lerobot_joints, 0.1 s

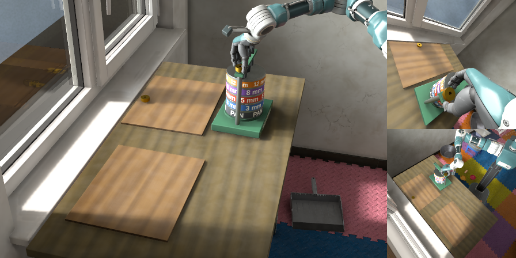R joints 121 80 -123 110 58 -95 103, 460 -466 259, -1 0 -100, 24 -97 -1, 41, tips 15 19 124, 23 75 125, 6 74 125, -10 40 63, -22 40 56. Torso joints 768. Base. Camera 745 1153 1052, -7 -84 -54, -100 8 0
{"j1.pos": 120.9, "j2.pos": 80.3, "j3.pos": -123.5, "j4.pos": 109.5, "j5.pos": 58.1, "j6.pos": -94.9, "j7.pos": 103.4, "grip.pos": 42, "thumb_x.pos": 14.5, "thumb_y.pos": 18.9, "thumb_z.pos": 124.5, "index_x.pos": 23.3, "index_y.pos": 74.5, "index_z.pos": 125.1, "middle_x.pos": 6.4, "middle_y.pos": 74.4, "middle_z.pos": 125.3, "ring_x.pos": -9.5, "ring_y.pos": 39.8, "ring_z.pos": 63.0, "little_x.pos": -21.7, "little_y.pos": 39.6, "little_z.pos": 56.1, "t1.pos": 768.5, "forward.pos": 0.0, "left.pos": 0.0, "turn_left.pos": 0.0}

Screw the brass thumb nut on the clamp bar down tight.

{"j1.pos": 121.6, "j2.pos": 90.8, "j3.pos": -120.5, "j4.pos": 113.7, "j5.pos": 54.9, "j6.pos": -79.5, "j7.pos": 73.6, "grip.pos": 42, "thumb_x.pos": 14.5, "thumb_y.pos": 18.6, "thumb_z.pos": 124.5, "index_x.pos": 23.3, "index_y.pos": 75.2, "index_z.pos": 125.0, "middle_x.pos": 6.5, "middle_y.pos": 74.1, "middle_z.pos": 125.2, "ring_x.pos": -9.6, "ring_y.pos": 39.3, "ring_z.pos": 64.4, "little_x.pos": -21.8, "little_y.pos": 39.5, "little_z.pos": 57.7, "t1.pos": 768.5, "forward.pos": 0.1, "left.pos": -0.1, "turn_left.pos": 0.0}
